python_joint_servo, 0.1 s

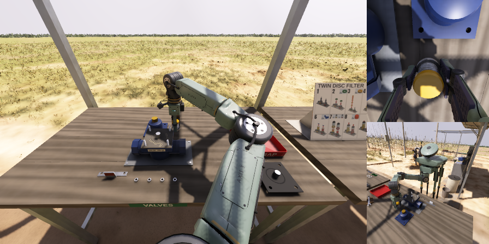R joints 40 103 -80 84 -77 101 -43, 781 37 56, -1 0 -100, 100 0 -1, 43. Torso joints 558. Base. Camera 244 -1 464, 81 -1 -58, -1 -100 0
arm.servo_j([0.692, 1.802, -1.393, 1.469, -1.350, 1.771, -0.750])
arm.gripper.move(0.043)
torso.move(0.558)
base.move(0.000, 0.000, 0.000)

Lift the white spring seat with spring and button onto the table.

arm.servo_j([0.710, 1.760, -1.428, 1.508, -1.388, 1.724, -0.744])
arm.gripper.move(0.036)
